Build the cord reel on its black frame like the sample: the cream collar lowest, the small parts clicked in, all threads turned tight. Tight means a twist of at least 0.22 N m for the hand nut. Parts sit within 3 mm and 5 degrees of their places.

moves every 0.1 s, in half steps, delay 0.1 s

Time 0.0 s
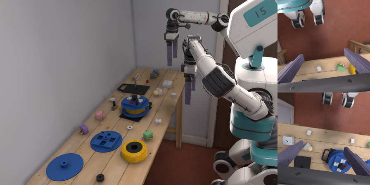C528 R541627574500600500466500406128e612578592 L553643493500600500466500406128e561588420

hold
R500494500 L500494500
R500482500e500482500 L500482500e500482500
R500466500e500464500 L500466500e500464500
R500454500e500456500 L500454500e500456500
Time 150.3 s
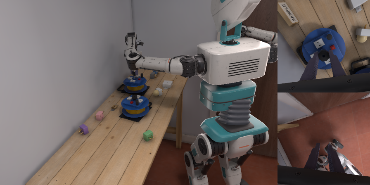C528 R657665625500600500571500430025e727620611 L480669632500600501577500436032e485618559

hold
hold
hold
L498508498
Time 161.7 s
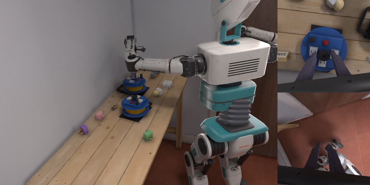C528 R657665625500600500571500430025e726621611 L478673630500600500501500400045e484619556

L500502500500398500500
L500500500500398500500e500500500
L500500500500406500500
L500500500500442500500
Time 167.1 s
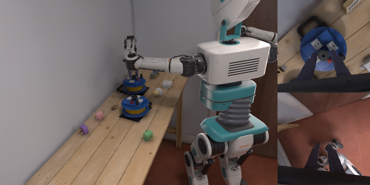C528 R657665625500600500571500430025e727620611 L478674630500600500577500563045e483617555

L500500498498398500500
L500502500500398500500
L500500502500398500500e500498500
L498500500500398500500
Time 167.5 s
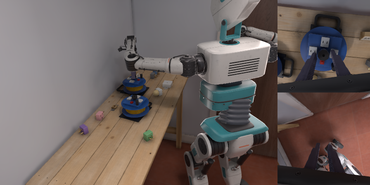C528 R657665625500600500571500430025e727620611 L478673630500600500510500600045e484618556

L500500500500398500500
L500500500500398500500
L500500500500398500500e500498502
L500500500500398500500
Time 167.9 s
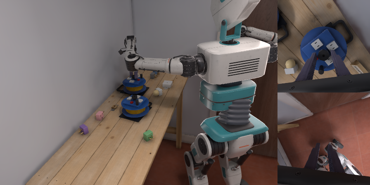C528 R657665625500600500571500429025e727620611 L478673630500600500436500577045e484618556

L500500500500398500500
L500500500500398500500
L500500500500398500500e500500502
L502502498500398500500
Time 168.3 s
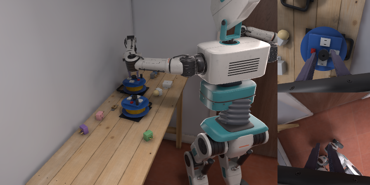C528 R657665625500600500571500430025e727620611 L478673630499600500400499500045e484619556

L500500500500398498500
L500500500500398498500e500498502
L500500500500398500500
L500500500500398500500
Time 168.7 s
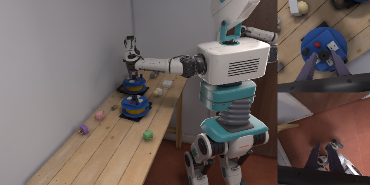C528 R657665625500600500571500430025e727621611 L478674630500600500429500429045e484619556

L500500500500398500500
L500500500500398500500
L500500500500398500500e500500500
L500500500500398500500
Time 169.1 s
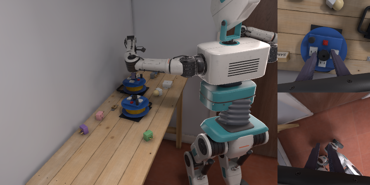C528 R657665625500600500571500430025e727621611 L478674630500600500500500400045e484620556

L500500500500398500500
L500502500500398500500e500500502
L500500500500398500500
L500498500500422500500
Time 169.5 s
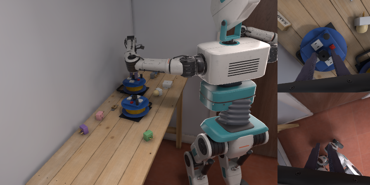C528 R657665625500600500571500430025e727621611 L478674630500600500564500423045e484620556

L500500500500464500500
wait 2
L500500500500500500460
L500500500500500500460
L500500500500500500460
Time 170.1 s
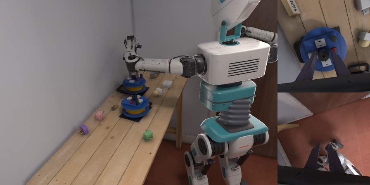C528 R657665625500600500571500430025e727621611 L478674630500600500587500450045e484620556

hold
L500500500500500500467
hold
L500500500500524500500
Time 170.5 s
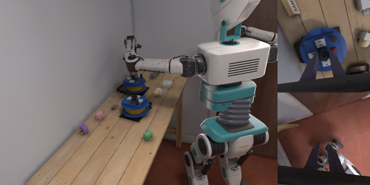C528 R657665625500600500571500430025e727621611 L478674630500600500587500450032e484620556

L500500500500566500500
L500500500500592500500e498492494
L500500500500600500500
L500500500500602500500
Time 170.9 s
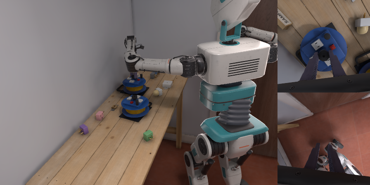C528 R657665625500600500571500430025e727621611 L478674630500600500558500419032e484619556

L500500500500602500500
L500500500500602500500
L500500500500602500500
L500500500500602498500e500496500
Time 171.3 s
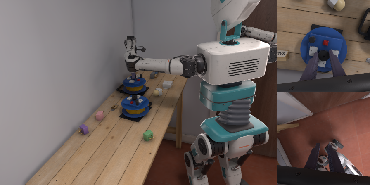C528 R657665625500600500571500430025e727621611 L478674630499600500484500401032e484619556

L500500500500602498500
L500500502500602500500
L500500502500602500500
L500500502500604498500e500494502
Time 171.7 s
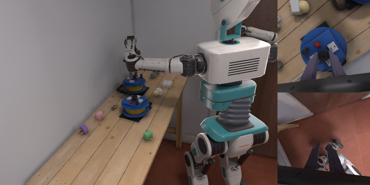C528 R657665625500600500571500429025e727620611 L478674630499600500425500433032e484619556

L500500502500604498500
L500500502500602500500
L502500502500602500500
L502498502500602498500
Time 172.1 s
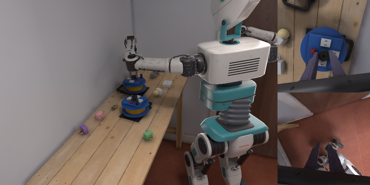C528 R657665625500600500571500430025e727620611 L478674630499600500401499516032e483619555

L502498502500602500500e500494504
L502498502500602500500
L502498502498602500500
L502498502498602500500
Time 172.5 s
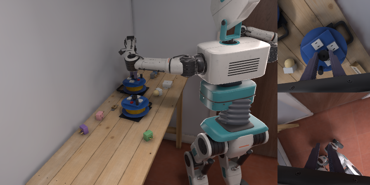C528 R657665625500600500571500430025e727620611 L478674630500600501441499581032e483618555

Re502500500 L502498500500604500500e500492502
L502498500500604500500
L502498500498602500500
L502498500498602500500
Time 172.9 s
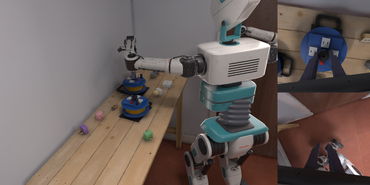C528 R657665625500600500571499430025e727620611 L478674630500600501516499599032e483618555

L502498500500602500500
L502498500500602500500e500496500
L502498500500602500500
L502498500500580500500
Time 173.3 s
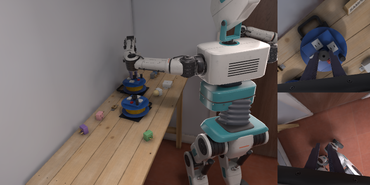C528 R657665625500600500571499430025e727620611 L478674630500600500581500559032e483617555

L502498500500538500500
hold
hold
L502498500500500500513
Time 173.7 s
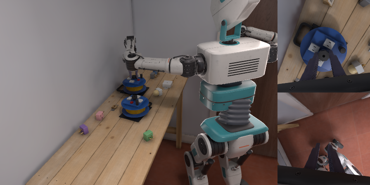C528 R657665625500600500571499430025e727620611 L478674630500600500597500526032e483617556

hold
hold
hold
L498500498500492502500
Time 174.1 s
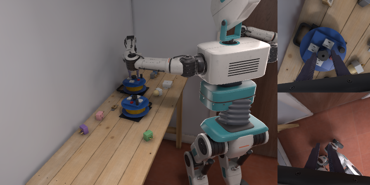C528 R657665625500600500571500430025e727620611 L478674630500600500597500526045e484617556

L498500498500456502500
L500500500500418500500e498494500
L500502500500400498500
L498500500500398500500
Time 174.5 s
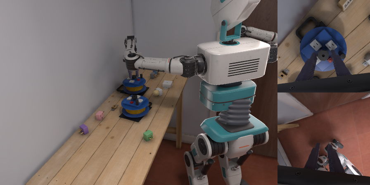C528 R657665625500600500571500430025e727620611 L478674630500600500577500563045e483617555

L498500500500398500500
L500500500500398500500
L500500500500398500500
L500502500500398500500e500498504
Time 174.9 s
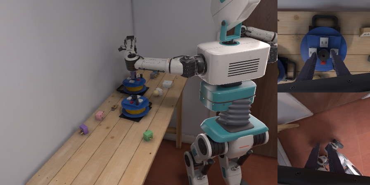C528 R657665625500600500571500430025e727620611 L478674630500600500510500600045e483618555

L502500500500398500500
L502500500500398500500
L500502500500398500500
L500500500500398500500e500498502
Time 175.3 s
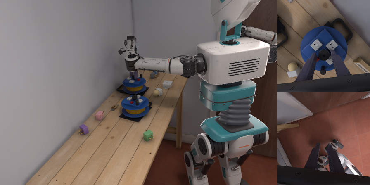C528 R657665625500600500571500430025e727620611 L478674630500600500436499577045e483618555

L500500500500398500500
L500498500500398500500
L500500500500398498500
L500500500500398500500
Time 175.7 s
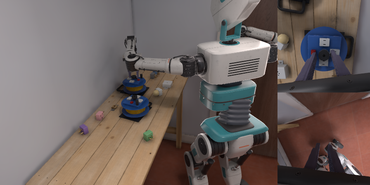C528 R657665625500600500571500430025e727620611 L478674630500600500400500510045e484618556

L500500500500398500500e500498502
L500500500500398500500
L500500500500398500500
L500502500500398498500
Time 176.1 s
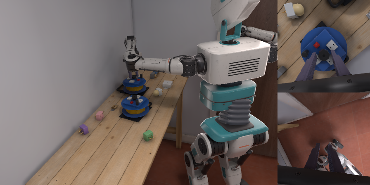C528 R657665625500600500571500430025e727620611 L478674630499600500423500436045e484619556

L500502500500398498500e500500502
L500500500500398500500
L500498500500398500500
L500500498500398500500
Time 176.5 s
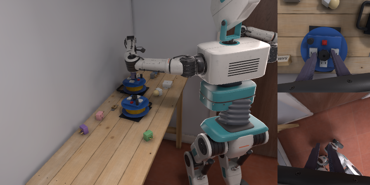C528 R657665625500600500571500430025e727620611 L478674630500600500491500400045e484619556

L500500500500398500500e500498502
Re498508502 L500500500500398500500
L500500500500398500500e500500502
L500500500500406500500
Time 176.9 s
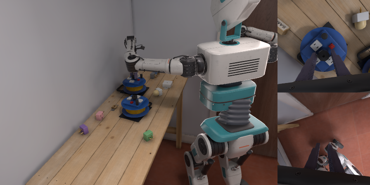C528 R657665625500600500571500430025e727620611 L478674630500600500564500423045e484620556

L500500502500442500500
L500502500500480500500
L500500500
L500500500500500500460
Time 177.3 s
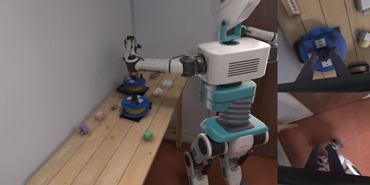C528 R657665625500600500571500430025e727621611 L478674630500600500587500451045e484620556

L500500500500500500460
L500500500500500500460
hold
hold
L500500500500502500467
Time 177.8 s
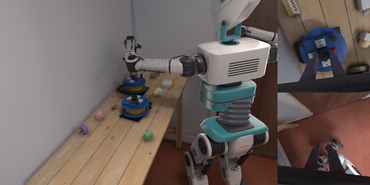C528 R657665625500600500571500430025e727621611 L478674630500600500587500451032e484620556

L500500500500508500500
L500500500500544500500
L500500500500582500500
L500500500500598500500e498490496
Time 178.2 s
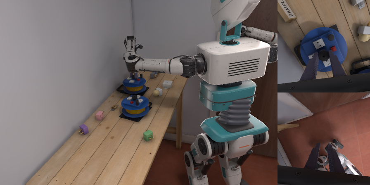C528 R657665625500600500571500430025e727621611 L478674630500600500573500431032e484620556

L500500500500602500500
L500500500500602500500
L500500500500602500500
L500500500500602500500
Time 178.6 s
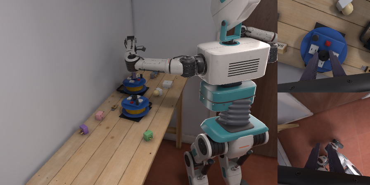C528 R657665625500600500571500430025e727621611 L478674630500600500504500400032e484619556

L500500500500602500500
L500500500500602500500
L500500502500602500500e500494502
L500500502500602500500
